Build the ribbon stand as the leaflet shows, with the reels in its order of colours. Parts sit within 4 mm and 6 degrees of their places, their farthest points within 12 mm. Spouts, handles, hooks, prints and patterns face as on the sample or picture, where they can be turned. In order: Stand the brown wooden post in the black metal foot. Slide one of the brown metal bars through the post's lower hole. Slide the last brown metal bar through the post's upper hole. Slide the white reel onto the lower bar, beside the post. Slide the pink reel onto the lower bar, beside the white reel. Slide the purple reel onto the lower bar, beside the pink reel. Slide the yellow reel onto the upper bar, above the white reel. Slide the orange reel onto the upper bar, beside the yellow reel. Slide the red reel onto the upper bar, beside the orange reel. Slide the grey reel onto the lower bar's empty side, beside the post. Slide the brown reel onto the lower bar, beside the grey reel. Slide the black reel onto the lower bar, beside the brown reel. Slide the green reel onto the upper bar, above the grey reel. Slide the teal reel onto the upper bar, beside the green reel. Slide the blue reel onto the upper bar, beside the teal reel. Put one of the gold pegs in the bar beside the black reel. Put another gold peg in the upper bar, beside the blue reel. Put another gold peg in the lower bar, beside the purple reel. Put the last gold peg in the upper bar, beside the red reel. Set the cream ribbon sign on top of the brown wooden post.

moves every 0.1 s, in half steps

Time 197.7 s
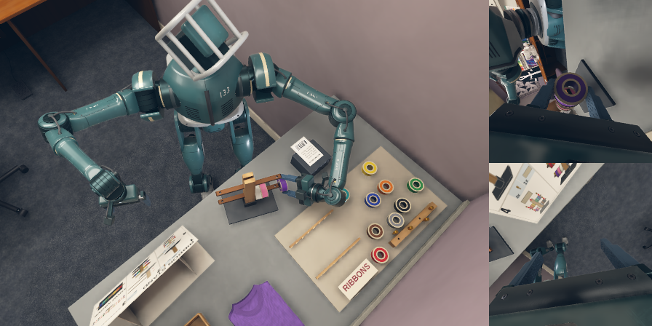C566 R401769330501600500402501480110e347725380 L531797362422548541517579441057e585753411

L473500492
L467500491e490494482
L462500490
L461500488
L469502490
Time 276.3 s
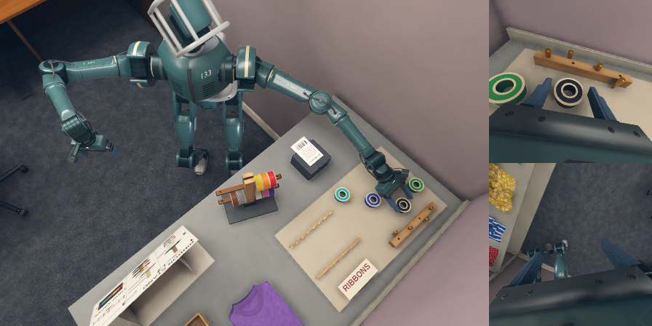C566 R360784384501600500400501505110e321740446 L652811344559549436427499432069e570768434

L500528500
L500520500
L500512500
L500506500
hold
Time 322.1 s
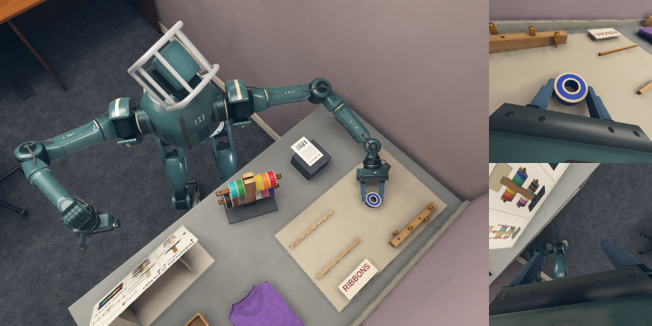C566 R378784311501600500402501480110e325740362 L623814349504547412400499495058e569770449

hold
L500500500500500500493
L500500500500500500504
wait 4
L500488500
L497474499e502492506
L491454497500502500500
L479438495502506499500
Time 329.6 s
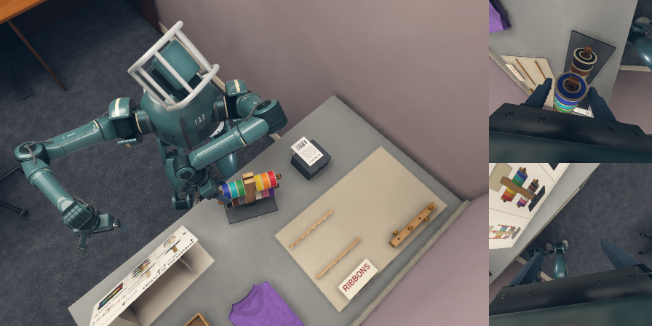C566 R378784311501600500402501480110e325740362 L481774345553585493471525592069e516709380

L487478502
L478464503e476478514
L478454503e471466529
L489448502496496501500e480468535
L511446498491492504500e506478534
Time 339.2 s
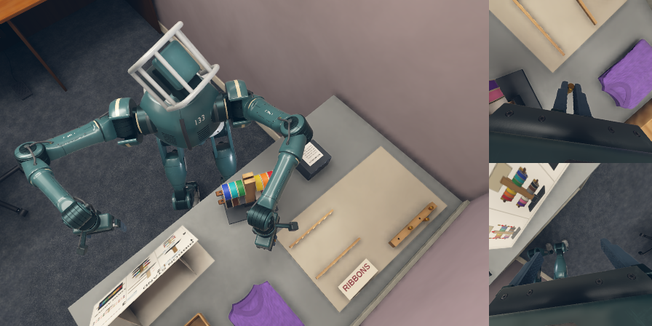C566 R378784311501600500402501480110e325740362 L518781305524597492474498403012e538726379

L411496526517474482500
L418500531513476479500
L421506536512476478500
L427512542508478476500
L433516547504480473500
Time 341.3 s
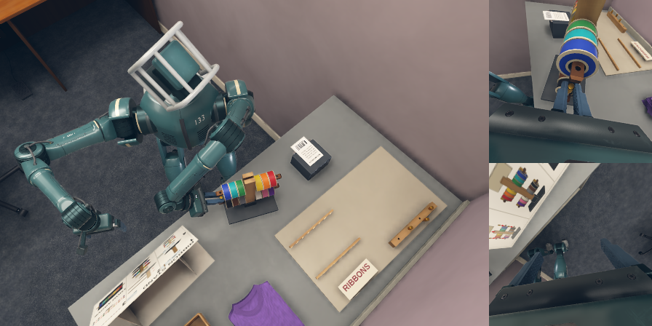C566 R378784311501600500402501480110e325740362 L476786344578557526531501405012e485717369

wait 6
L501502502
L501506502
L501508502
L500508500
L500510500
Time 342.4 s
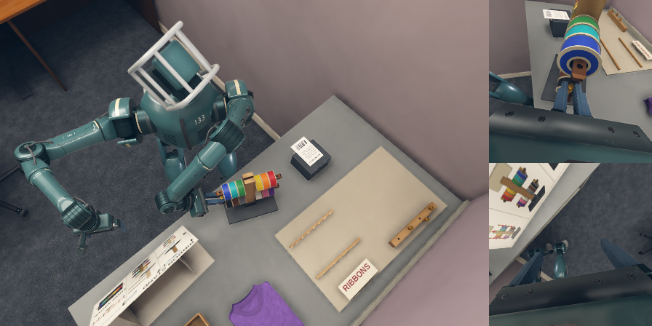C566 R378784311501600500402501480110e325740362 L476788344578557526531501405012e485718369

L500510500
L500510500
L500510500
L500512500
L500510500
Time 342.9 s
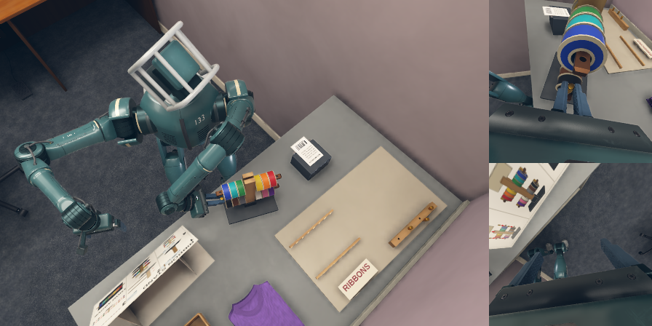C566 R378784311501600500402501480110e325740362 L476791344578557526531501405012e484719368

L500510500
L500510500
L500510500
L500508500
hold
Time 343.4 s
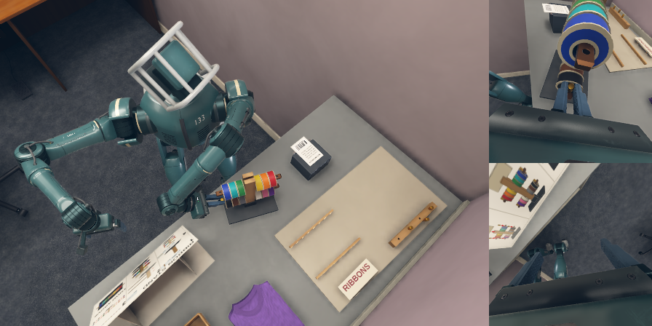C566 R378784311501600500402501480110e325740362 L476793344578557526531501405012e484721367

L500502500
hold
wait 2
L500500500500500500511
hold
hold
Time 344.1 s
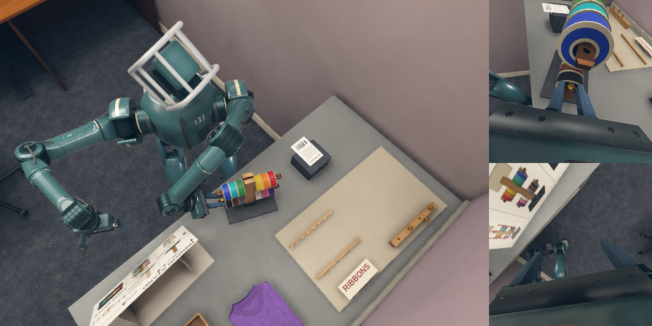C566 R378784311501600500402501480110e325740362 L476793344578557526531501405023e484721367

hold
L497498499
L493496497
L489492495
L482488495
L484482491497502499500
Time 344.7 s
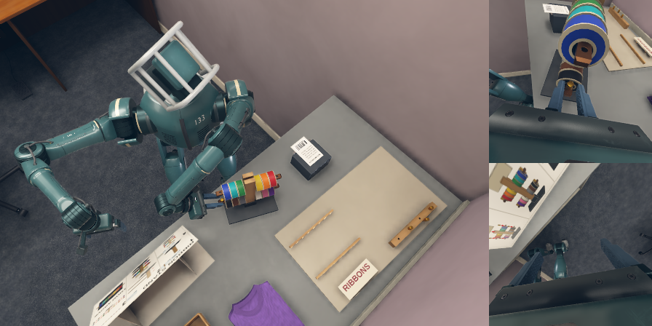C566 R378784311501600500402501480110e325740362 L474791343578557526531501405023e482721367

L494478480494504499500
L512472468490508499500
L535466455486514500500
L555460441481518501506
L568456433476520500500
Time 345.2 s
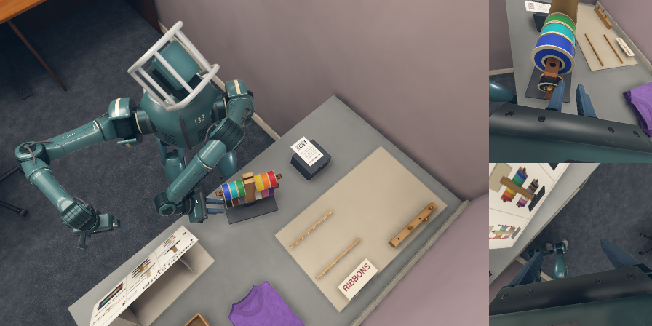C566 R378784311501600500402501480110e325740362 L480783333580560512521491403023e486716370

L573456429476522500500
L576456430476524500500
L577460436478524500500
L581468445481524501500
L585478455485524503500e591494521
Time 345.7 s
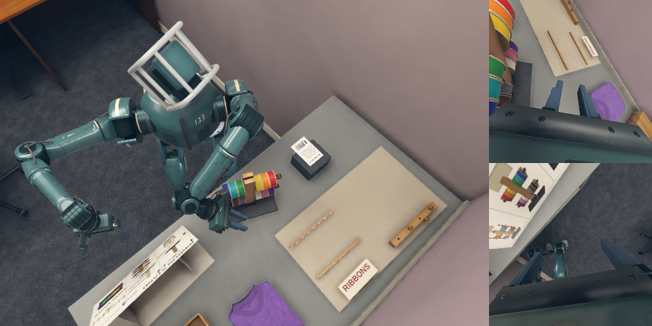C566 R378784311501600500402501480110e325740362 L501773315578559481500470405029e501708377

L586486463491524504500e618516514
L593496473496522505500e632534517
L597502483500522507500e636548526
L600508491504522507500e629556538
L603514496507522507500e616560547
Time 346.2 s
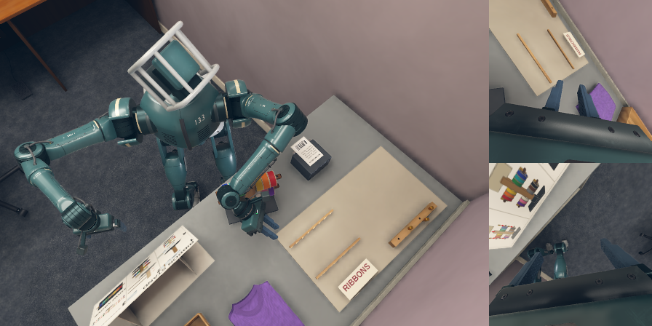C566 R378784311501600500402501480110e325740362 L526771308568563464482466408029e535718383

L605516499507522507500e602556554
L605516502506522506500e586550560
L603518503507520503500e572556557
L603522503507518500500
L604524504508516497500
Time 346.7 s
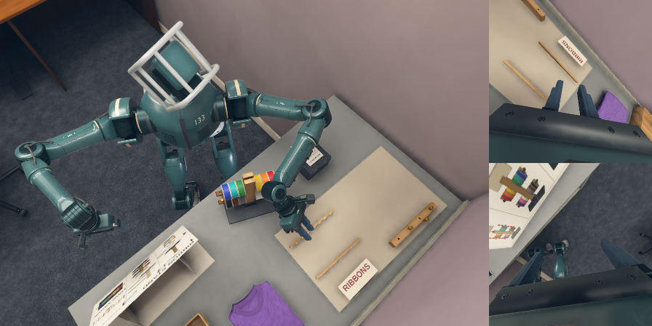C566 R378784311501600500402501480110e325740362 L555777308557569455465471411029e558733399

L603522506507514496500
L604526507506512494500e535548541
L604528507506510491500
L605530509505508489500
L603528510504508488500
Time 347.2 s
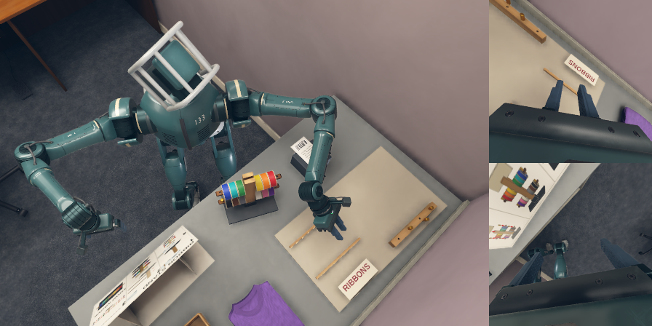C566 R378784311501600500402501480110e325740362 L583784310557568453454479414029e566744409

L603528513504508488500e516538528
L603526513505508489500e512530521
L604526514505506489500
L601524514505504489500
L600524517503502491500
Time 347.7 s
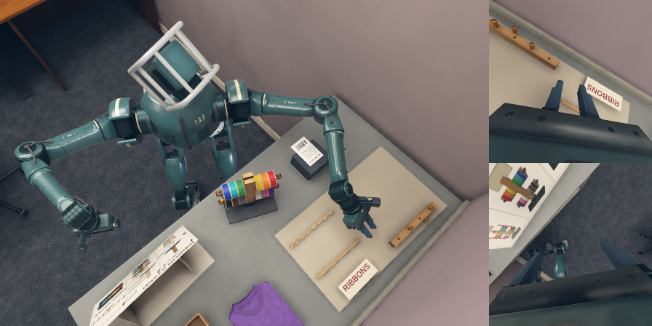C566 R378784311501600500402501480110e325740362 L611791314560564452447487416029e569751414

L602522518503500491500
L603522520503498491500
L602520518503498491500
L599520518503500491500
L593520517503500491500
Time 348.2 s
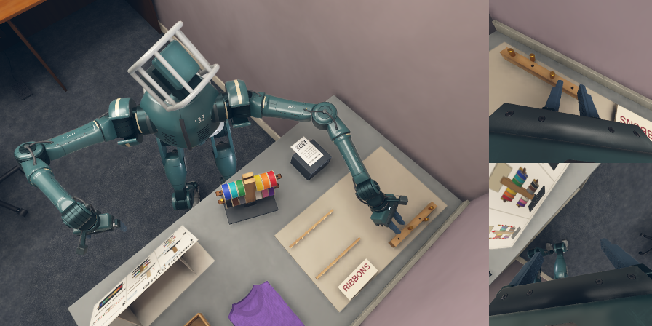C566 R378784311501600500402501480110e325740362 L640797319566560455447495416029e569755410

L577516513502498492500
L552510509501498494500
L527504504501500497500
L510502501
hold
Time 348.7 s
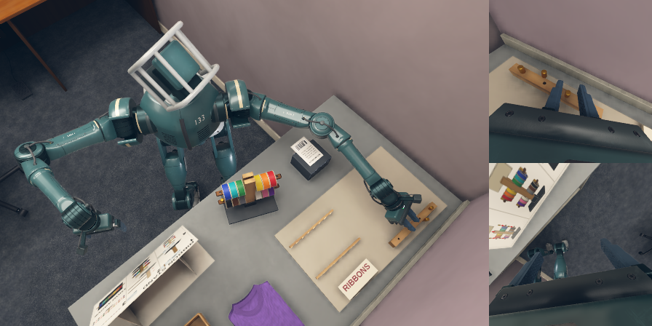C566 R378784311501600500402501480110e325740362 L653800322569558456447498415029e567759403

hold
L500500500
hold
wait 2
L500510500
L500520500
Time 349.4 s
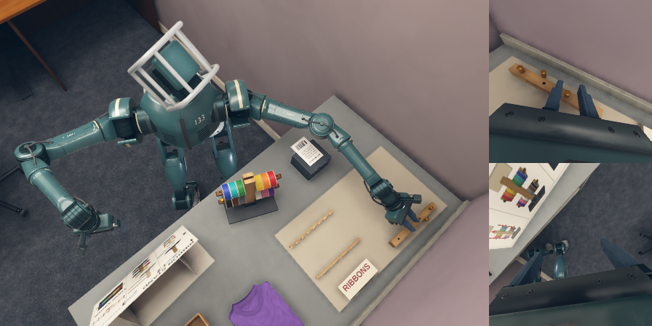C566 R378784311501600500402501480110e325740362 L653801321569557456447498415029e566760402

L503526501
L503528501
L500526500
L497522499
L500516500
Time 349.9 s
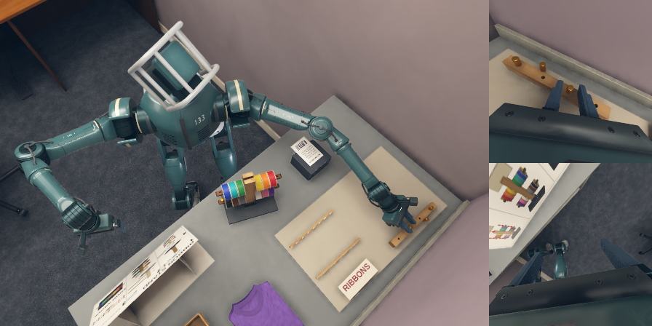C566 R378784311501600500402501480110e325740362 L653807322569557456447498415029e566763401

L500510500
hold
hold
hold
L500500500500500500480
hold
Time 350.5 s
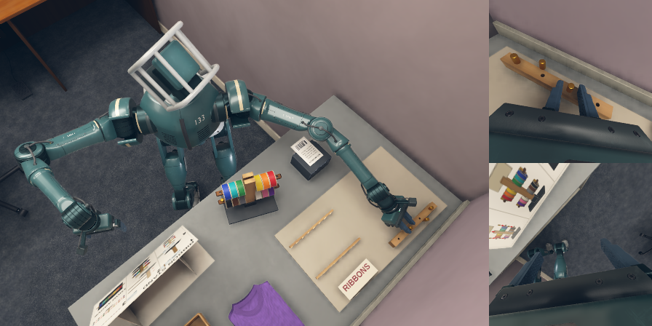C566 R378784311501600500402501480110e325740362 L653809322569557456447498415024e566763401

hold
hold
hold
hold
L500500500500500500496
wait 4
L500494500
L500486500
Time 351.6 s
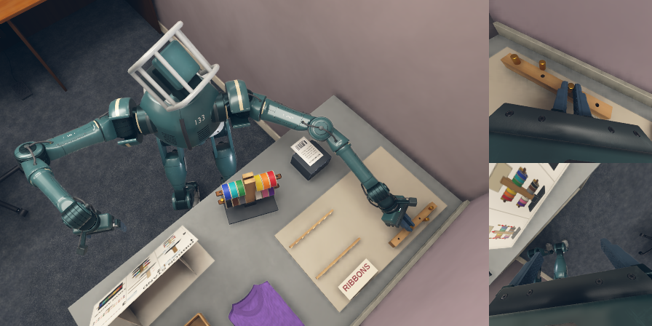C566 R378784311501600500402501480110e325740362 L653808322569557456447498415012e566763401

L500474500
L500462500
L497456502
L491454501
L475452502500498500500
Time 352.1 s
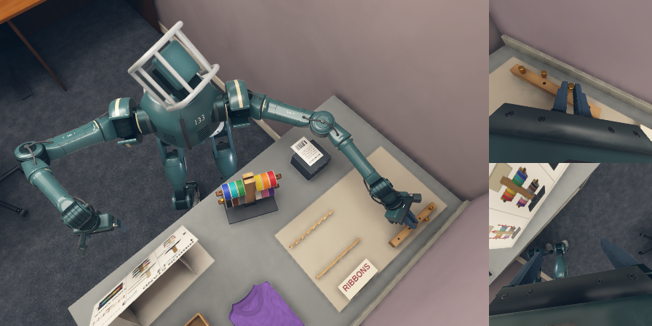C566 R378784311501600500402501480110e325740362 L651797322569558456447498415012e567759404

L456450506500494500500
L433450509500492500500
L417448510500492500500
L409448511500490500500
L404448512501488502500e503484529
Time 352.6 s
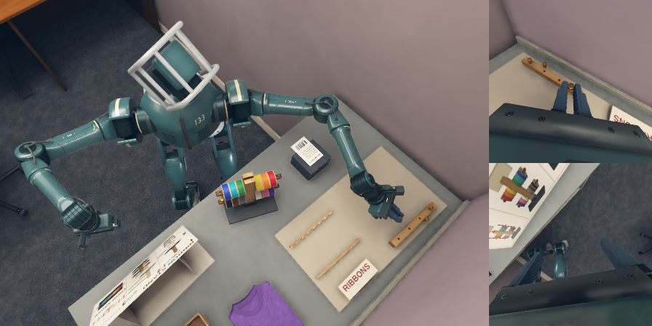C566 R378784311501600500402501480110e325740362 L630783324572557461454498411012e570753417

L403448510501490502500e500478517
L403448510501490502500
L401450511501490502500
L400450509501490502500
L403448510503488501500
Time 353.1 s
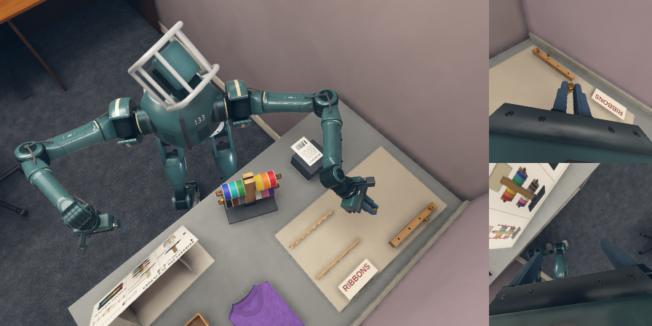C566 R378784311501600500402501480110e325740362 L604768328575558468462499407012e569748419

L403448510503488501500
L400448509501490502500e485462474
L400448509500490500500e480454470
L400448509501490502500
L400450509501490502500
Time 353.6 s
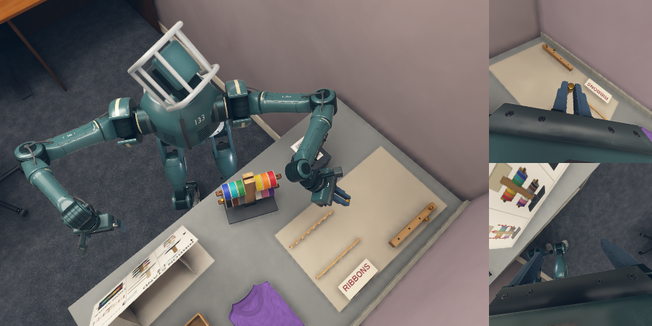C566 R378784311501600500402501480110e325740362 L577754331578558476471499404012e565738412

L400450509501490502500e464446461
L400448509503490501500e452426468
L400448509503490501500e439412474
L401448511501490502500e429410480
L404448512501490502500e421412486
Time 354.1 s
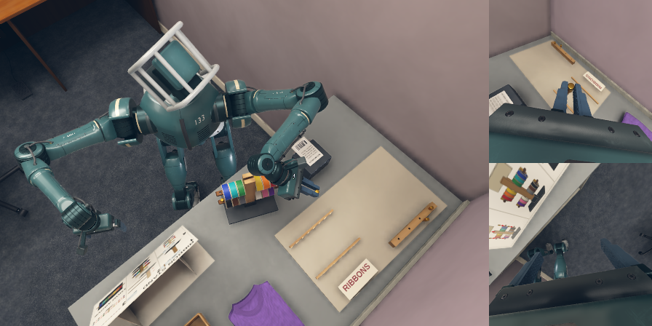C566 R378784311501600500402501480110e325740362 L550740334580558484480500402012e551718404

L404450512500490500500e418422485
L403460510498490501500e418436485
L403472510498490501500e415444488
L404486512501490502500e413452489
L406500510501490502500e416462487
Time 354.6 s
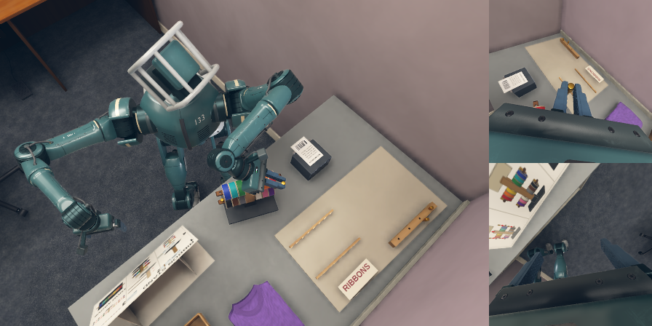C566 R378784311501600500402501480110e325740362 L524732337581558492490500400012e528700401

L407518509500490500500e420474482
L407534509500490500500e426484475
L407546509500492500500e429494470
L409554511501492502500e432502467
L409558511501490502500e432508464
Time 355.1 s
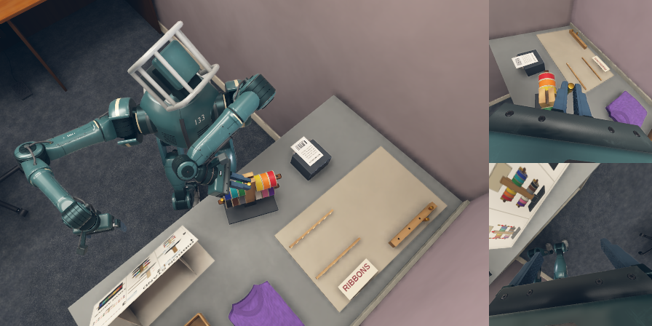C566 R378784311501600500402501480110e325740362 L499743340582558500499501400012e507697394

L409558511500490500500e418508471
L407558509500490500500e409508479
L410556510498492501500e415516478
L423554511499492503500
L441548509501494502500
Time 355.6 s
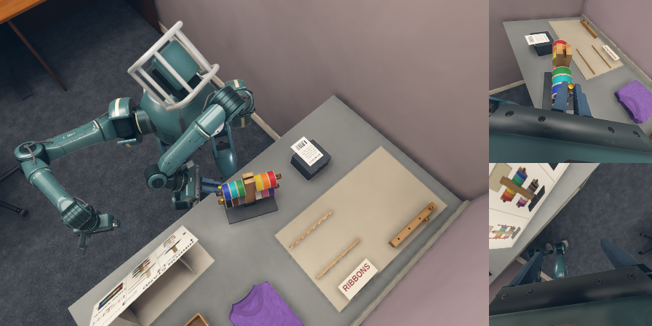C566 R378784311501600500402501480110e325740362 L475758343581558507508501400012e485701386

L475532505500496500500
L503520505500498500500
L517510503
L514504500
L507500500
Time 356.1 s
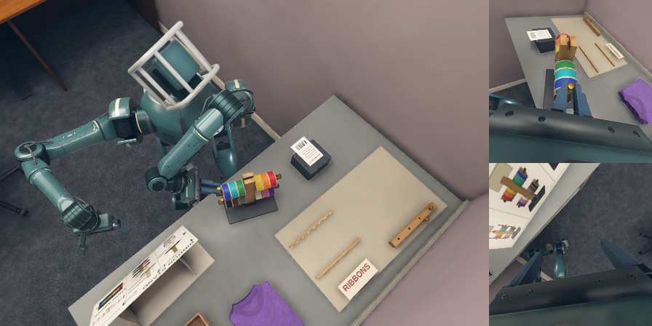C566 R378784311501600500402501480110e325740362 L476762344581558508509501400012e484702384

hold
hold
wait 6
L500502500
L500506500499498498500
L500510500
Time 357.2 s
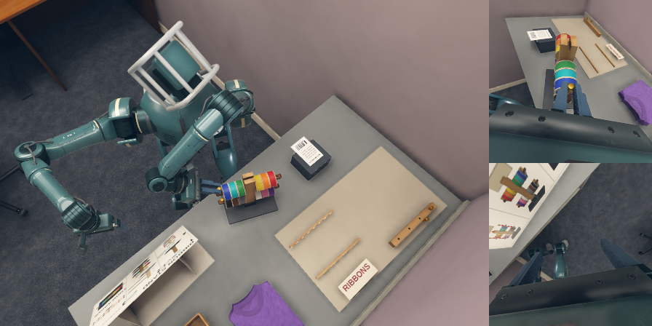C566 R378784311501600500402501480110e325740362 L476763344582557508510500401012e484702384

L500510500
L500510500
L500510500
L500510500
L500512500
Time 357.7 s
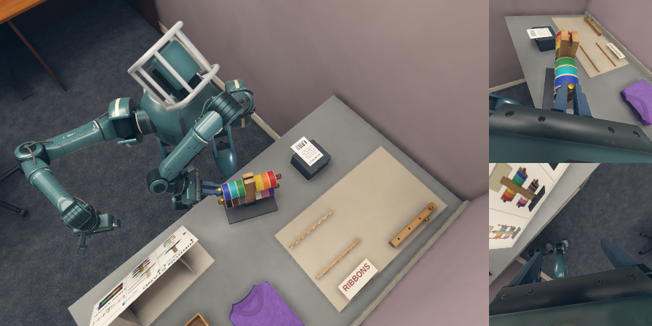C566 R378784311501600500402501480110e325740362 L476765344582557508510500401012e483703383

L500512500
L500510500
L500508500
L500508500
L499508498
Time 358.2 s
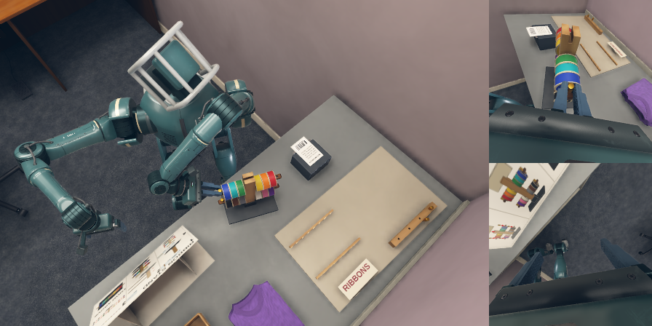C566 R378784311501600500402501480110e325740362 L476768344582557508510500401012e483704382

L499506498
hold
hold
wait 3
L501500502500500500511
hold
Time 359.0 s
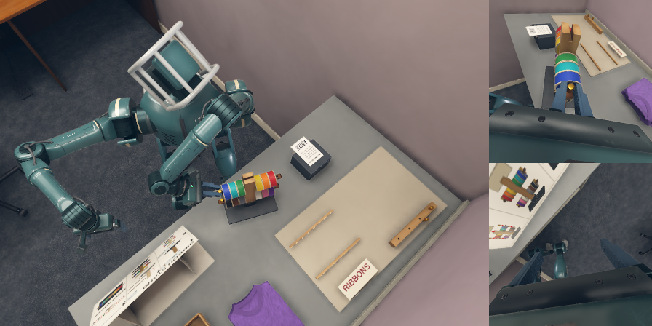C566 R378784311501600500402501480110e325740362 L476769344582557508510500401020e483704382

L500500500
hold
L497500499
L496498501
L492494498
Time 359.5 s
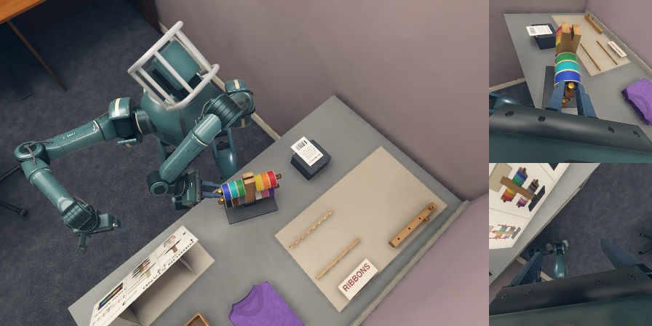C566 R378784311501600500402501480110e325740362 L475768344582557508510500401023e482704382

L484490498
L483486497
L492480496500502500500
L510474493500504500500
L536468493499506498500
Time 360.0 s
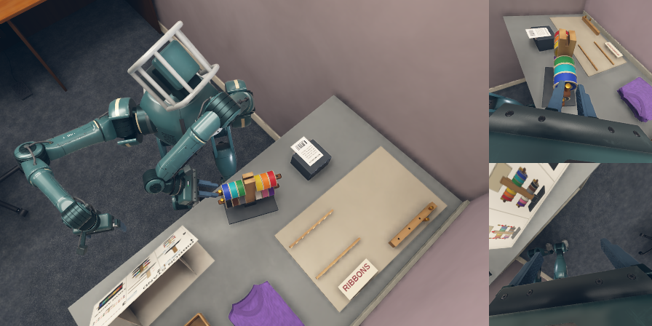C566 R378784311501600500402501480110e325740362 L475763342582557507508500400023e482704383

L562464492499510498506
L581462488500512500500
L590458487500514500500
L596456488499514498500
L596458488499514498500
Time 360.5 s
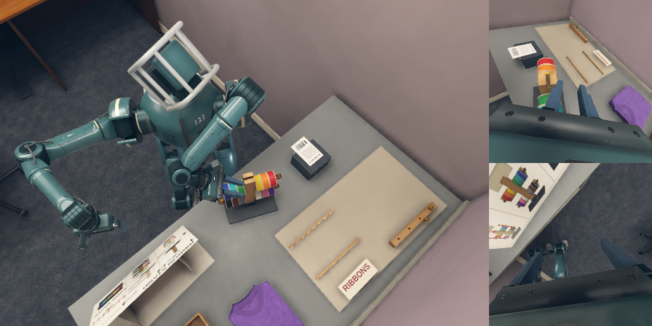C566 R378784311501600500402501480110e325740362 L498752339582557496496499400029e500697391

L598458487502514499500
L596456486499512498500
L595456487499512498500
L594458490499514498500e579510538
L594464490499514498500e583520533
